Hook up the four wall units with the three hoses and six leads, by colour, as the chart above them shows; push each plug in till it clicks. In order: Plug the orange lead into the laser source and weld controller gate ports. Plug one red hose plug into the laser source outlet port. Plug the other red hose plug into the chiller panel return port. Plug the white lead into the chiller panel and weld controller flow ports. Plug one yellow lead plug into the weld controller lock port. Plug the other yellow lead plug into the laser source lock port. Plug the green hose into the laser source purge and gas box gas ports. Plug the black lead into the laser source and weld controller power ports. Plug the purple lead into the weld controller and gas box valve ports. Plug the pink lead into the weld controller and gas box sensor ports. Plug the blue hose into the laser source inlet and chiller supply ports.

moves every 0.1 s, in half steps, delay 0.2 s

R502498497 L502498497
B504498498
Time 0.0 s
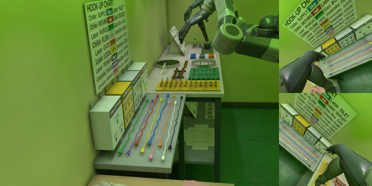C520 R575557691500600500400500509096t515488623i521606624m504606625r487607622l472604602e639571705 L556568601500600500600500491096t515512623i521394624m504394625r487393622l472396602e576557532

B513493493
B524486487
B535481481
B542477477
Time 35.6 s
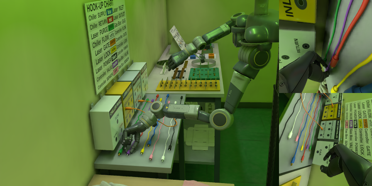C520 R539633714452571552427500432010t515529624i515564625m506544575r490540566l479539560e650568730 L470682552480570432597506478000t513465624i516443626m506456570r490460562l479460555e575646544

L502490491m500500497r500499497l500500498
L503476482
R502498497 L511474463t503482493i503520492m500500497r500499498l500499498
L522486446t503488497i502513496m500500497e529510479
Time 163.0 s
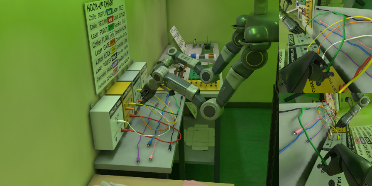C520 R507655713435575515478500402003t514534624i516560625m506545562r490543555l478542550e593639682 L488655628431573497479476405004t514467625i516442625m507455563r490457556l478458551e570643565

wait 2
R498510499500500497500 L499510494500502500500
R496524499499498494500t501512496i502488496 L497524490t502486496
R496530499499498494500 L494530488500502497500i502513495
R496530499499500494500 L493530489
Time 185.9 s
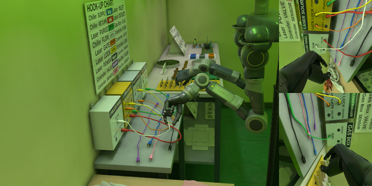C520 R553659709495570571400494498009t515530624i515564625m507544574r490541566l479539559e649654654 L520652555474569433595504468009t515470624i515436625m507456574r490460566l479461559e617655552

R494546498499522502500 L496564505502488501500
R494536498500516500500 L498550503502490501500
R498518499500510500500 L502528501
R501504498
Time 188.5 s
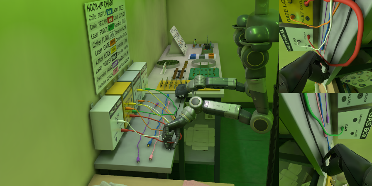C520 R553682709512570570403494522005t513532624i515561625m507544574r490541566l479539559e649654655 L519682557484570431598506482006t512469624i515438626m507456574r490460566l479461559e621655551

Rt502501500i500499500 Lt502500500i500504499
Rt503509497i502491497m500500499r500500499l500500499 Lt503488497i502514496m500500499r500500499l500500499
Rt504519493i503482492m500500497r500500497l500500497 Lt504479493i504523491m500500497r500500497l500500497
Rt505525490i505475489l501500497 Lt505472489i506529487
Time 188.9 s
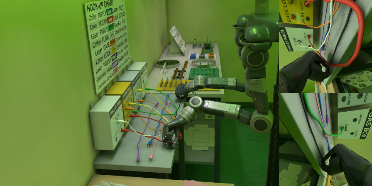C520 R553682709512570570403494522003t513533625i516559626m507544574r490541566l479539559e648654655 L519682557483570431598506482003t513467625i516441626m506456574r490460566l479461559e621655551

Rm500500497r500500497 Lm500500497r500500497
Rm500500497r500500497l501501498 Lm500500497r500500497l501499498
Rm500500497l501501498 Lt505473489m500500497l501499498
Rm500500497r500500497l500500498 Lm500500497r500500497l501499498
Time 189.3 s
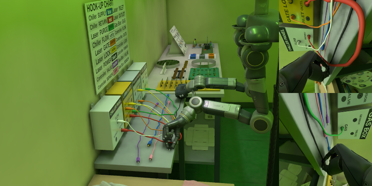C520 R553682709511570570403493522000t513536624i516558625m507544571r491540562l479539556e648654655 L519682557483570431598506482000t513465624i516442626m507456570r490460562l479461556e621655551

R504500498m500500497l500500498 L504502498m500500497r500500497l500500498
R509488495497494500500m500500497r499500497l500500498 L511494496504506498500
R516474489496488499500 L521484493505516496500m500500497r499499497l500500498
R525462484491482498500t503517494i503483493m500500497r500501498l500501498 L530474490506524495500t504476491i505526489m500500497l500499498
R533462483488476496500t503510497i502490496r500501498 L537470488508528493500t503484495i503518493
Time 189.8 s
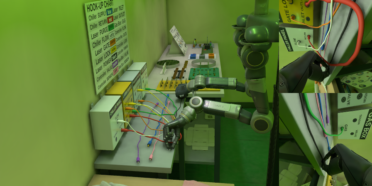C520 R553681709510571570402494521001t513535624i516558625m507544567r490540559l479540553e650654655 L519682557482571432598506481001t513465624i516442626m507456566r491460559l479460553e623655551

R538466484488472496500m500500497 L541472486509532492500t503487496i503515495m500499498r500499499l500499499
R539472485488470496500t502512497i502488496m500501498r500501499l500501499 L543476487510532490500t503485495i503517494l500499499
R539476485486468495500t501515495i502485495r500502499 L541478489510532490500r500498499
R539476485486466495500t502517494i503483494 L540478488510532490500t502486496i502515495
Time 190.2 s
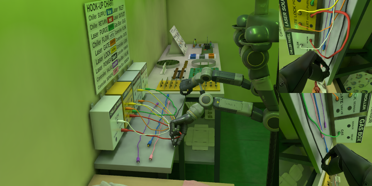C520 R559674705500576565400497504001t514535624i516558625m507544564r490541556l479541551e658652652 L527676555473576441592502461002t513465625i516442626m507455563r490459557l478459552e635651548

R539476485486466495500t502520492i503481492 L540478488510532490500t503485495i503517494
R538476487486468495500t503522491i504478490 L540478488510532490500t503482494i503519493
R537474485486468495500t503524490i504476489 L539476489509534489500t503484495i502517494
R533472483486466495500e495502504 L536474493509534489500t503482494i502519493
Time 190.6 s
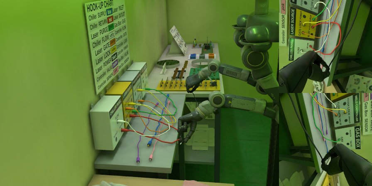C520 R568668702488582556402500479001t514535624i516558625m507545562r490543556l478542551e665649651 L535671553466582455580500440002t514466625i517443627m507455562r490457556l478458551e645647546

R531468483488466496500i504476489e478510506 L533470493510532490500t503479493i503521491
R528464484488466496500e456518504 L529464495509534492500t504477491i504524489
R523458483490466497500e432526506 L524454501508534493500t504474490i503526488
R515452481491466498500t508523491 L519446505508534493500t505472488i504527487
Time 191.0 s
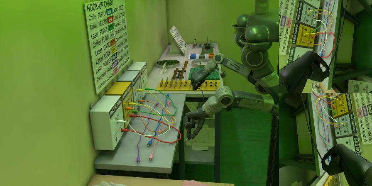C520 R575662698478587544411500455000t511536623i519558625m507545562r490543556l478542551e664649651 L543665551462588470562500422002t514465625i517443627m507455562r490457556l478458551e648645544

R505444471493466499500 L511436519505536496500
R494440462493468499500 L504432531506534499500
R490458470496478499500 L502452527504522498500
R493478479497490500500e464502510 L502476520502510497500
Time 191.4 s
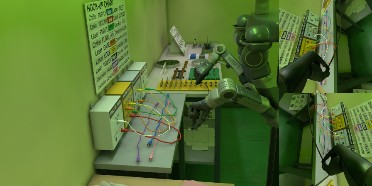C520 R578651693468589532426497433001t512536624i516557625m507545562r490543556l478542551e645655652 L547653553458590485539502408001t513465625i516443626m507455562r490457556l478458551e634651548

R496488482497494500500t504521492i504480491e499500512 L503486515503504500500t506476491i504524489
R498486483499496502500t503513495i502487495e503500512 L505486514502504501500t505483495i503517494
R495486484499496502500t502510497i501490497e502500514 L503488515502506501500t504486496i502514495
R494488485499494502500i500490496e502500514 L499488514503506500500
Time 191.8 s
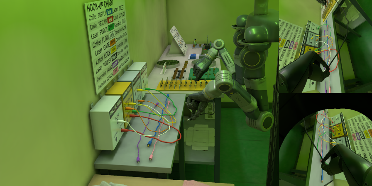C520 R576645687465590526434496425001t514535624i516558625m507545562r490543556l478542551e633656654 L547646559457590492528504404001t513465625i516443626m507455562r490457556l478458551e621655554

R494488485499494502500t503511497e500500513 L499488514
R494488485499494502500e500500513 L501488516500504500500
R497488485499494502500e500500513 L503486515502506501500
R497488485499496502500e501500511 L502486514502506501500
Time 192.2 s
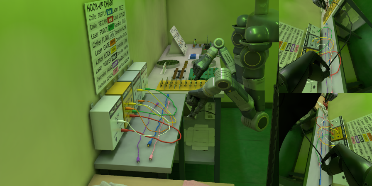C520 R574642684463589524437495423002t514534624i516558625m507545562r490543556l478542551e634656657 L547643562457590494524506403002t514466625i516443626m507455562r490457556l478458551e616655557

R489484471498494503500 L500482526503508502500
R482478458498490503500 L499476540503510502500
R480474454499488504500t501512496 L500472546503510502500e476500499
R475472448498488506500 L498468554504512505500e476500492
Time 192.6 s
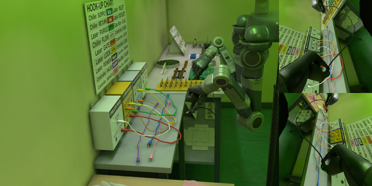C520 R572639679460589522440493420002t515534624i516558625m507545562r490543556l478542551e634656660 L547640567455589498519507402002t514466625i516443626m507455562r490457556l478458551e611655560

R463468433497486508500 L495464569505514506500e464498505
R451464426497484510500t501513496i502489496 L486462580507516508500e455496518
R440468431497484513500 L475466582508516509500e455492526
R428474439497486513500t501515495i502486495 L460472578508514509500t503482494i502517493
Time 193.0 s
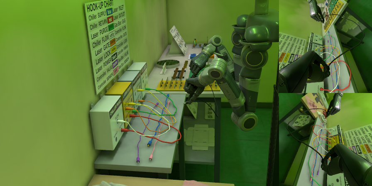C520 R565633667455588517449490415002t514535624i516558625m507545562r490543556l478542551e630655665 L546633579452588504510510401002t514466625i516443626m507455562r490457556l478458551e604655560

R420480450497486513500t502517494i503483494 L446480572510514510500t504480493i503520492
R411488461496488515500t502520492i503481492 L437488565510512513500t504477492i504522491
R406494475496490515500t503522491i504479491 L427494555510510513500t504475490i505524490
R405500485498490516500t504525490i505477489 L420500547509510512500t504472489i505526488
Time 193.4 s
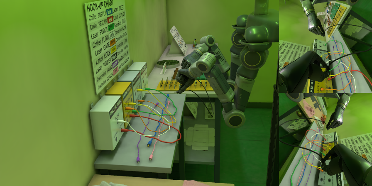C520 R549627653446584510460485410002t514535624i516558625m507545562r490543556l478542551e620653674 L536627597448584514498516401002t514466625i516443626m507455562r490457556l478458551e594653566

R405506492498492516500t504524490 L419506543509508512500t504472488i505527487
R407510496496494515500 L418510538509506512500
R412514500497494513500 L421514533507506511500t504472488
R416518503499494512500 L427518529507506508500
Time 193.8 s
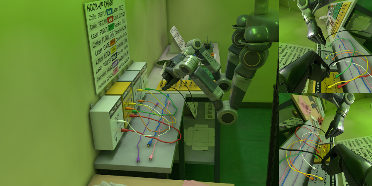C520 R528627648438578504469479407001t513535624i516557625m507545562r490543556l478542551e612650677 L519627609443578524489521403001t514465625i516443626m507455562r490457556l478458551e587650570

R422520506498494509500 L429522526507506508500e475486516
R429524510497494508500 L433526521506506505500
R433530511496496505500 L437530519
R440530512498498503500 L442530513503502502500
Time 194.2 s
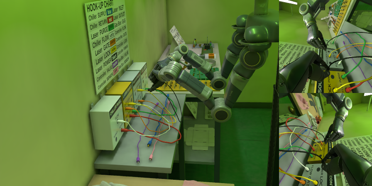C520 R509631648432574499475476406001t513535624i516557625m507545562r490543556l478542551e605647679 L501631617440574530483525405001t514465625i516443626m507455562r490457556l478458551e581647573

R449526511498498503500 L450528509503504502500
R465518509498498503500 L465520506
R485508503t504522491i504480491 L486508502t504475490i505525489
Rt503519493i503482493 L498500499502500501500t503477491i504523490
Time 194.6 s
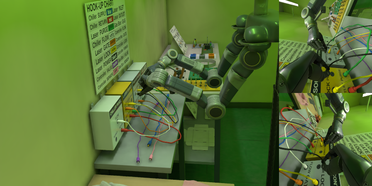C520 R494637650431572495478473406001t513535624i516557625m507545562r490543556l478542551e599643681 L488637621440573534479527406001t514465625i516443626m507455562r490457556l478458551e575644575

Rt502512496i502489496 Lt502485495i502515494
Rt502511497i502490497 Li502514495
R503500500 Lt502485495
hold
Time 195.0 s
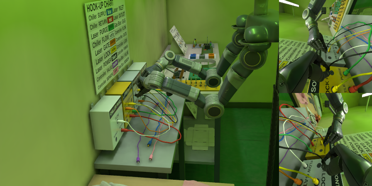C520 R492638650430572494479472406001t513535624i516558625m507545562r490543556l478542551e598643681 L486638622440572535479528406002t514466625i516443626m507455562r490457556l478458551e574643575

hold
R499510494 L502510504
R495524491 L501522508
R494530488502502501500 L501530511500500497500
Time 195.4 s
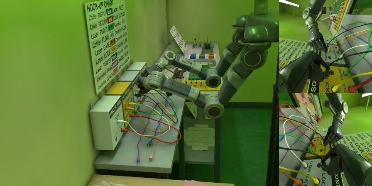C520 R492638650430572495479472406002t513535624i516558625m507545562r490543556l478542551e598643680 L486638622440572535479528406002t514466625i516443626m507455562r490457556l478458551e574643575

R491528488 L500530510500502497500
R492522491 L495522509
R492514494 L495514506
R496508499 L498506503
